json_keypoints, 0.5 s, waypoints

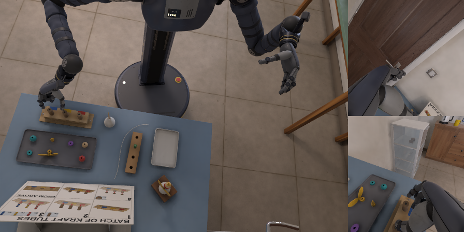R 356 -516 94, 50 1 -87, -17 -98 -11, 38, tips 15 14 125, 12 91 125, 6 43 74, -10 40 66, -21 39 60. L 457 247 465, 48 -87 -13, -87 -49 5, 96, tips 15 12 123, 21 -106 124, 4 -106 125, -13 -107 122, -28 -104 102. Camera 849 -274 1194, -35 21 -92, 15 98 17
{"right": {"points": [296.3, -517.5, 198.3, 360.7, -488.0, 97.3, 350.8, -544.5, 90.9], "thumb": [14.9, 14.4, 124.6], "index": [12.0, 90.8, 125.1], "middle": [6.2, 43.4, 74.4], "ring": [-9.6, 40.3, 66.0], "little": [-20.9, 39.0, 59.8]}, "left": {"points": [399.7, 351.8, 480.0, 406.3, 219.2, 467.6, 507.6, 275.6, 462.1], "thumb": [15.0, 12.0, 123.1], "index": [21.1, -105.6, 124.2], "middle": [4.0, -106.2, 125.3], "ring": [-12.6, -106.9, 121.5], "little": [-28.1, -104.4, 102.2]}}

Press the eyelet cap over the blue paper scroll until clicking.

{"right": {"points": [284.4, -508.1, 282.6, 349.3, -481.7, 181.7, 340.3, -533.3, 176.1], "thumb": [15.0, 14.0, 124.6], "index": [15.2, 79.3, 125.1], "middle": [6.1, 43.5, 74.6], "ring": [-9.6, 40.4, 66.0], "little": [-20.7, 38.9, 59.9]}, "left": {"points": [398.9, 352.9, 479.9, 405.5, 220.4, 467.7, 506.8, 276.7, 462.1]}}
